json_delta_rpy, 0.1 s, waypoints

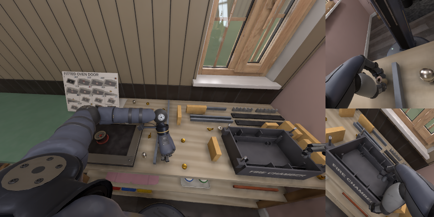R 508 -401 185, 0 0 -100, 82 57 0, 63, tips 15 8 124, 23 86 126, 6 86 125, -10 40 66, -21 39 60. L 362 150 21, 0 0 -100, 73 68 0, 10, tips 15 -34 124, 24 -58 125, 6 -60 126, -10 -40 63, -21 -39 56. Base. Head 26 42. Camera 125 37 598, 67 33 -67, 44 -90 0

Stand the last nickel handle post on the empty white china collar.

{"right": {"position": {"x": 0.3, "y": 0.2, "z": -0.1}, "grip": 0.67, "thumb": {"thumb_x": 0.1, "thumb_y": -0.4, "thumb_z": 0.0}, "index": {"index_x": 0.9, "index_y": 0.5, "index_z": -0.1}, "middle": {"middle_x": 0.0, "middle_y": 0.2, "middle_z": 0.0}, "ring": {"ring_x": -0.1, "ring_y": 0.9, "ring_z": -0.8}, "little": {"little_x": 0.8, "little_y": -0.8, "little_z": -0.7}}, "left": {"position": {"x": 0.7, "y": 19.4, "z": 71.0}, "rotation": {"roll": 0.0, "pitch": 0.0, "yaw": 11.1}, "grip": 0.00, "thumb": {"thumb_x": 1.0, "thumb_y": -12.8, "thumb_z": -3.9}, "index": {"index_x": -2.0, "index_y": 6.0, "index_z": -2.0}, "middle": {"middle_x": -0.1, "middle_y": 6.9, "middle_z": -2.9}, "ring": {"ring_x": 0.1, "ring_y": 0.0, "ring_z": -4.9}, "little": {"little_x": 0.3, "little_y": -0.8, "little_z": -4.0}}, "base": {"forward": 0.0, "left": 0.0, "turn_left": -0.1}, "head": {"pan": -0.4, "tilt": 0.0}}
